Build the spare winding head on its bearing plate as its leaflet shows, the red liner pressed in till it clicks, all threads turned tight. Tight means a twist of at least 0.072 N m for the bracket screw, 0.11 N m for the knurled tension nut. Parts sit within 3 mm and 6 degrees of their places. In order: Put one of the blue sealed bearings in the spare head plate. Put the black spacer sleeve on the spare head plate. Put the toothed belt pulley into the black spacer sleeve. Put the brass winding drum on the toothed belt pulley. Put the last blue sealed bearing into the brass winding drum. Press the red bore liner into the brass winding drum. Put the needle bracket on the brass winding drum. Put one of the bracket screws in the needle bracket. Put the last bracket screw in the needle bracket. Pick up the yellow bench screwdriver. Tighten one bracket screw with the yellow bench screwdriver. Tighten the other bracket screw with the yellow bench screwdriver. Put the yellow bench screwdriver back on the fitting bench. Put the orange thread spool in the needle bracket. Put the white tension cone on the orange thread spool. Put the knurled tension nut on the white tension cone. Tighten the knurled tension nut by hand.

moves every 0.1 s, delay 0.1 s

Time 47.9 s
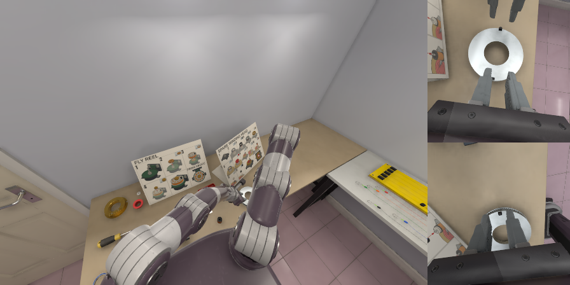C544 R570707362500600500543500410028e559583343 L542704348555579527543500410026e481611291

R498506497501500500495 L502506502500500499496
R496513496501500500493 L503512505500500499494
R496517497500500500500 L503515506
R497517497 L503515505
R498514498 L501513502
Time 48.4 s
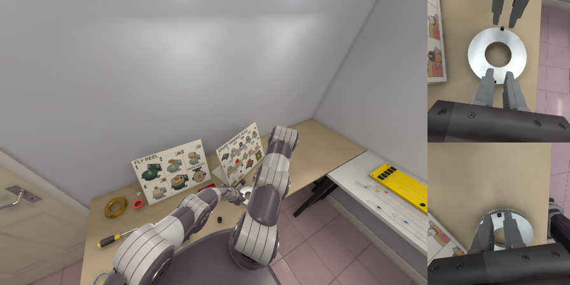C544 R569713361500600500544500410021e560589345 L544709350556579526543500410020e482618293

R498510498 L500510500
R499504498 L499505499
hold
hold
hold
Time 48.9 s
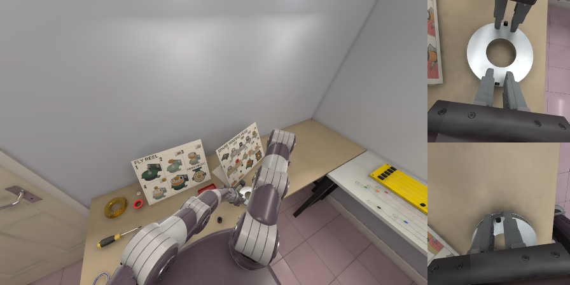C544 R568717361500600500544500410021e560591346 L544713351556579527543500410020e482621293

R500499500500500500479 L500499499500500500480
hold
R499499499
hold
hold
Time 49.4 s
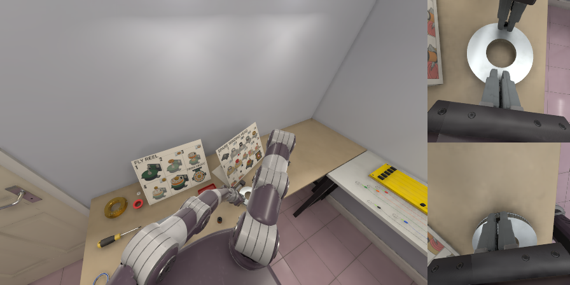C544 R568717361500600500544500410008e560591346 L544713351556579527543500410008e482621293

hold
hold
hold
L500498498
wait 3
R499489498 L500489498
R499479498 L500479498
R499470499 L500469499
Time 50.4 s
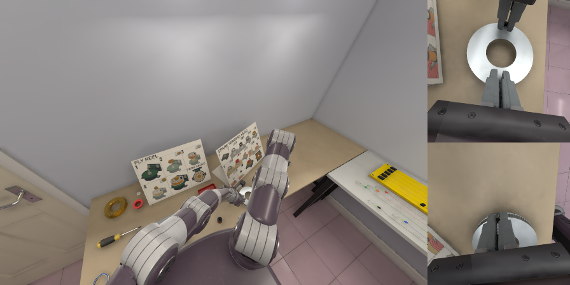C544 R568715361500600500544500410008e559588345 L544711351555579527544500410008e482617292

R498467498 L499466498
R495465497 L496465497501499500500
R490468495500499500500 L491468494
R478477491500497500500 L480477488500497499500
R465487486500496501500 L468486483500496499500
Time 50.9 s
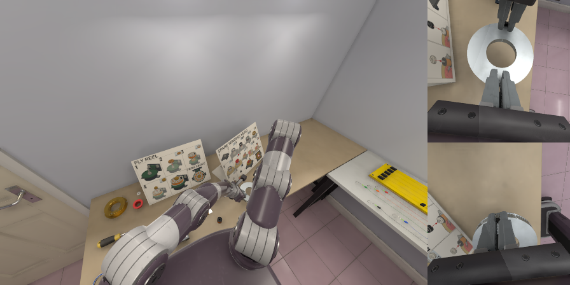C544 R565699360500600500545500410008e554574340 L541695350555579528545501411008e479602289

R457493483500495501500 L461493479500495500500
R456495482499494501500 L459496478500495500500
R457496482499494501500 L460498478500495500500
R457496483499495500500 L460498479500495500500
R457496483499495500500e466496498 L461498479500495500500e478490481
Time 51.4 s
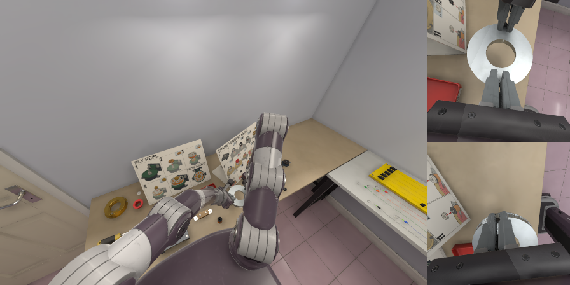C544 R544697352500600501553501415008e540569342 L521692339552579533553501415008e467595278

R456495484499494501500e464496496 L461498479500494499500e480488484
R456495484499494501500 L461498479500494499500e481488485
R455495484499494501500 L461497480500495500500e483486488
R456497482499495501500 L461498479500495500500e485484492
R456497482499495502500 L461498479500495500500e485484494
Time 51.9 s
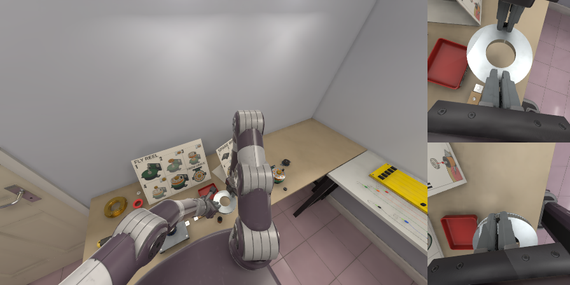C544 R522695344501600501561500421008e519567341 L501691329549579538561500421008e457587270

R456496482500495502500e460497485 L461497480500495500500e485484495
R456496482500494501500e460497482 L461497480500494500500e485486496
R456496481499494501500e460498482 L461497479500494500500e484487497
R456496482499495501500e462497481 L462497480500495500500e483488499
R456497482500495501500e464498479 L462498481500495500500e482490501
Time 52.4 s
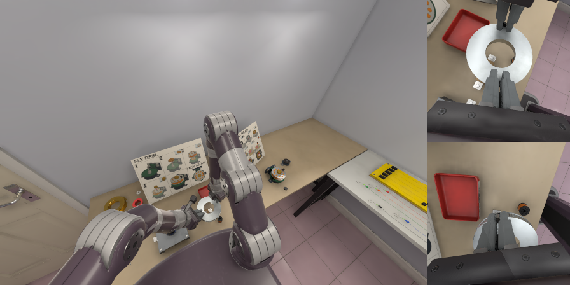C544 R499693336501600500569500427008e497565332 L480689318545579542569500427008e448579268

R456497481500495502500e467498476 L462498482501494500500e480490503
R456496482499494502500e483498486 L462496482501494500500e478491505
R456496482499494501500e473498474 L463496482501495500500e475492506
R457497481501495500500e473501473 L464497482501495500500e472494506
R457499480501496501500e474502475 L463498482501494499500e468496504
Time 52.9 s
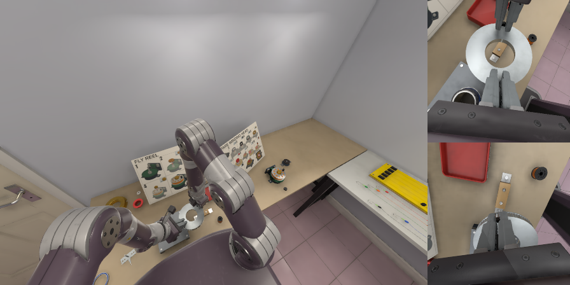C544 R476691328501600500576499435008e482564318 L459688307540579546575500434008e436574269

R459501478500496502500e476504479 L463498482501495499500e466498498
R458500478499495502500e478504478 L463497482500495499500
R457498480499495501500e481504478 L465497483501494500500
R460497482499496501500 L468499485501495500500
R472503487499497502500 L479505490501497499500
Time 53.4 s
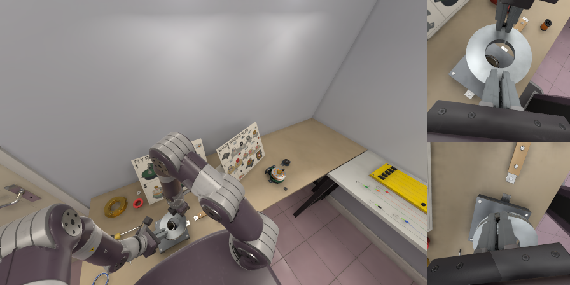C544 R455691319502600501582499442008e471567307 L439687297535579550582500442008e419573264

R483508492 L489509496501498499500
R493506496 L498507501
R497501498
hold
hold
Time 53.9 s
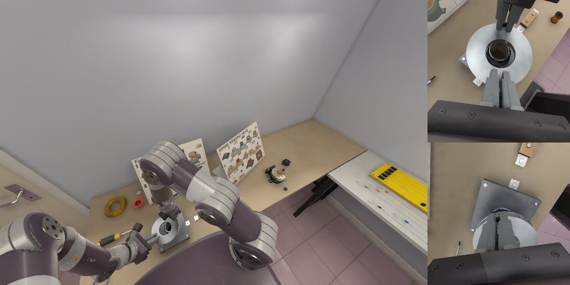C544 R449694317501600501583499444008e468570306 L433690294534580550583500444008e415575263

R501500501 L506500506
R504501505 L508502510
R505502507 L510503512
R506503508 L510503512
R505502507 L510502511
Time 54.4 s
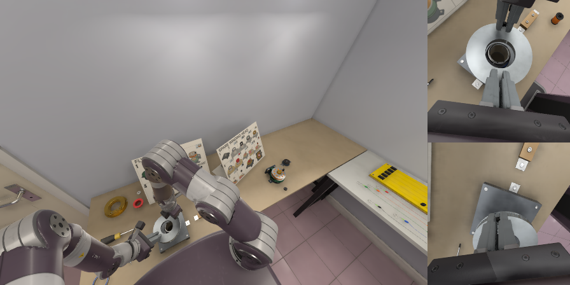C544 R451695319501600501583499445008e469571309 L435692297534580550583499444008e418577266

R505501505 L508501510
R503500502 L506500507
hold
R499499499
hold
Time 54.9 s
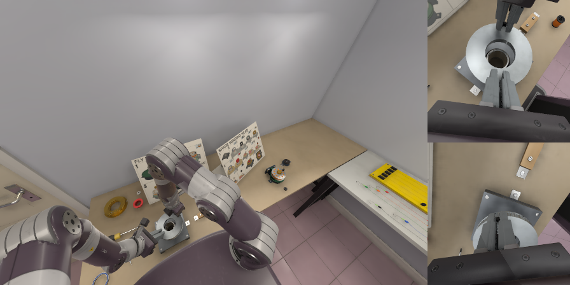C544 R453696322501600501583500445008e470572311 L437693300534580550583500444008e419578268

hold
R498498497 L501498501
R496498495 L500498500
L500499500
R498499497
hold
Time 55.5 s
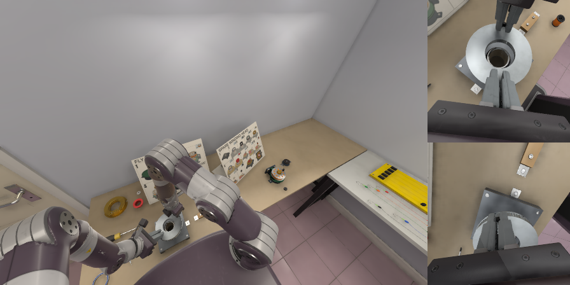C544 R452696321501600501583500444008e469572310 L436693299534580550583500444008e418578267

hold
hold
R499501498 L503501502
R499503498 L503503502
R500504499 L503504503
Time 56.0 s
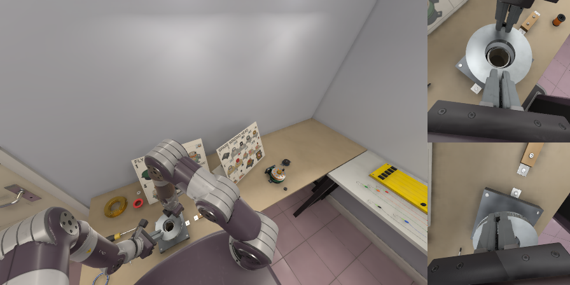C544 R452697321501600501583500445008e469572310 L436694299534580550583500444008e418579267

R500504499 L503504503
R500505499 L503504503
R499505498 L503504503
R499504498 L503505502
R499504498 L503505502
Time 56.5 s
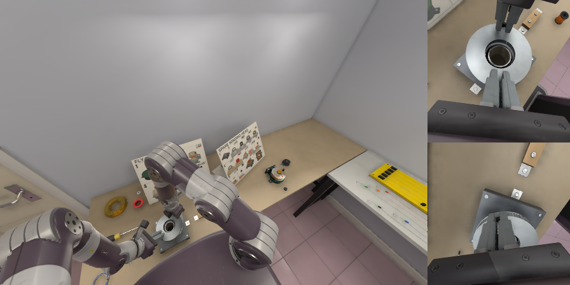C544 R452700321501600501583500445008e467575311 L436697299534580550583499444008e417582268

R500504498 L503504503
R500504499 L503504503
R500505499 L503504503
R499505499 L503504503e497508506
R499504498 L503504503e496507507
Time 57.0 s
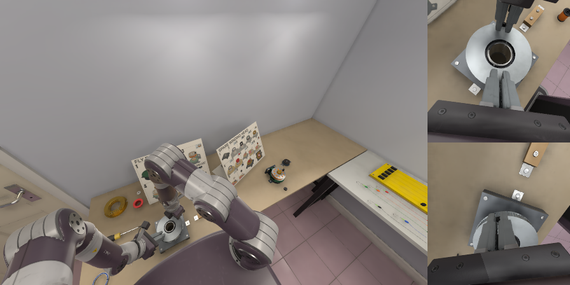C544 R452703321501600500583500444008e466578312 L436700299534580550583500444008e416585269

R499504498 L503505502e495508508
R499504498 L503505502
R499504499 L503504503
R500504499 L503504503
R500504498 L503504503
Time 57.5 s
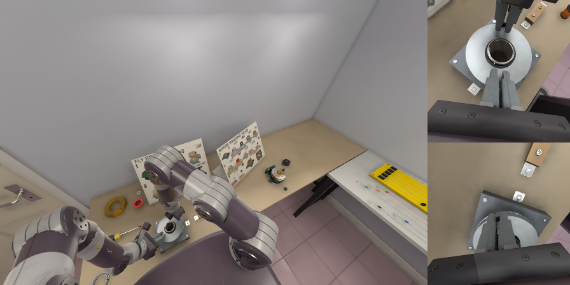C544 R452706321501600500583500445008e465580312 L436703299534580550583499444008e415588272

R500504498 L503504503
R499504499 L503504503
R501499499500500500500 L501499499500500500500
R500500499
R500499500500501501500
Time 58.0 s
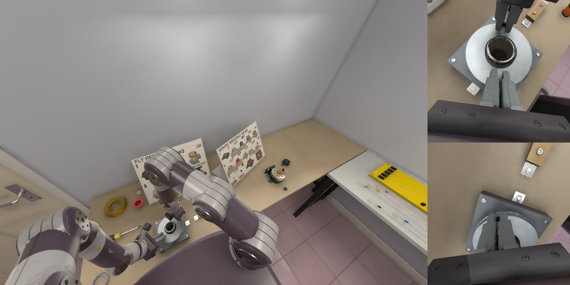C544 R452707321501600500583499445008e465581312 L436704299534580550583499444008e414589272

hold
hold
hold
L502499500500500500512
R500499500
hold
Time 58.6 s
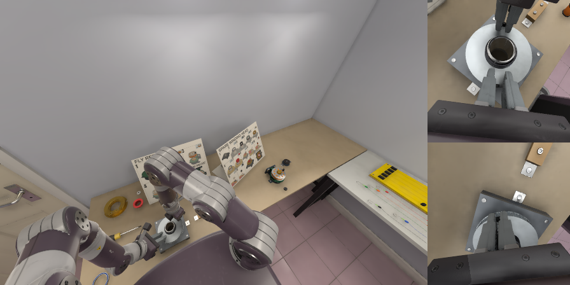C544 R452707320501600501583500445008e465581312 L436704299534580550583499444020e415589272

hold
L500498499
R499500500500498501500 L500491499
R497500501500495501500 L500482499
R495499502500490501500 L491477495
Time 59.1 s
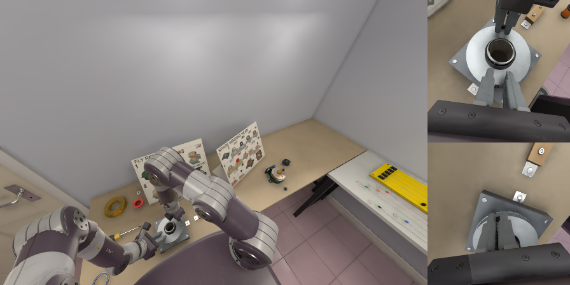C544 R451707320501600500585500448008e464581312 L436700299534580550583500444020e415585271

R492499503500486501500 L479477489
R491500503500483501500 L467481483
R490499503500482501500 L459485479
R490499502501482501500 L464491481
R490499501501482501500 L475494486
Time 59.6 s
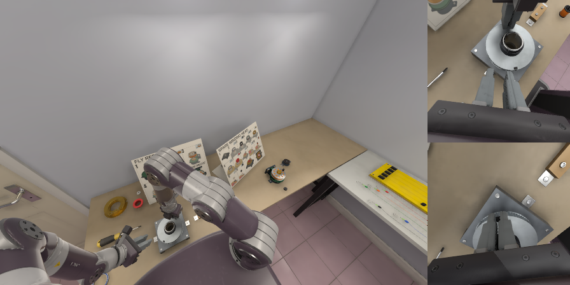C544 R447707322501600500597500476008e464582312 L420691290534580550583500444020e403576259

R491499501500482501500 L487497492500500500500
R491499500500483501500
R491499499500483501500 L500499499
R491499499500482501500
R490499498500482501500
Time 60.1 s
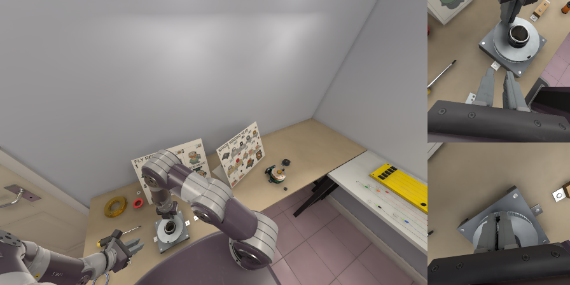C544 R442707322500600500600500509008e462584310 L416690289534580550583500444020e400575257

R490499497500482500500
R491499497500483501500
R492499497500484501500
R494499497500487501500
R496499498500491501500
